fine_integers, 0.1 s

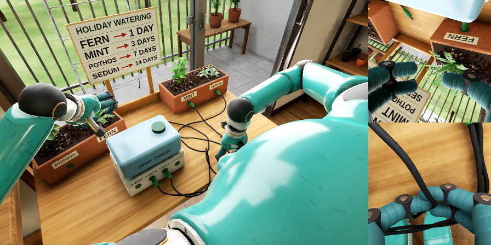R 282 -141 6, -2 0 -100, -22 -98 0, 0, tips 0 -5 128, 12 -3 127, -12 7 130. L 518 184 225, 56 -40 -72, 6 89 -45, 26, tips 0 22 130, 12 -21 130, -12 -21 130. Base. Camera 6 221 616, 61 -38 -70, -55 -83 -2
28180,-14082,612,31222,-3455,-383,0,0,-524,12805,1151,-268,12687,-1152,680,13002,51839,18393,22454,-1106,24704,-6096,2599,0,2204,12977,1152,-2117,13036,-1151,-2092,13034,0,0,0

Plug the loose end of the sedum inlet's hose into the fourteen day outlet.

27599,-13800,375,31227,-3452,-359,1306,0,-1833,13000,1151,1516,12991,-1151,1731,13045,51847,18377,22446,-1105,24704,-6097,2620,0,2230,12977,1152,-2127,13039,-1151,-2138,13050,-1,1,1
